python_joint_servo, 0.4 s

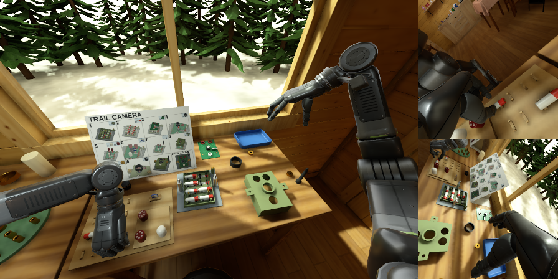R joints 65 55 -16 83 91 -109 -38, 461 -391 287, 0 0 -100, 50 87 0, 96, tips 15 -12 123, 21 106 124, 4 106 125, -13 107 122, -28 104 102. L joints 81 49 -96 114 109 -99 -120, 281 220 44, 0 0 -100, 99 -10 0, 7, tips 15 -31 124, 15 -63 125, 7 -43 74, -10 -40 66, -21 -39 59. Torso joints 295. Base. Camera 95 -20 567, 74 -17 -65, -22 -98 1
right.servo_j([1.130, 0.958, -0.273, 1.449, 1.594, -1.911, -0.662])
right.gripper.move(0.096)
right.move_thumb(0.015, -0.012, 0.123)
right.move_index(0.021, 0.106, 0.124)
right.move_middle(0.004, 0.106, 0.125)
right.move_ring(-0.013, 0.107, 0.122)
right.move_little(-0.028, 0.104, 0.102)
left.servo_j([1.407, 0.860, -1.674, 1.984, 1.902, -1.725, -2.103])
left.gripper.move(0.007)
left.move_thumb(0.015, -0.031, 0.124)
left.move_index(0.015, -0.063, 0.125)
left.move_middle(0.007, -0.043, 0.074)
left.move_ring(-0.010, -0.040, 0.066)
left.move_little(-0.021, -0.039, 0.059)
torso.move(0.295)
base.move(0.000, 0.000, 0.000)

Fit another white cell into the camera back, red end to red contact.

left.servo_j([1.403, 0.789, -1.710, 1.962, 1.858, -1.751, -2.007])
left.gripper.move(0.009)
left.move_thumb(0.015, -0.029, 0.124)
left.move_index(0.015, -0.064, 0.125)
left.move_middle(0.006, -0.044, 0.074)
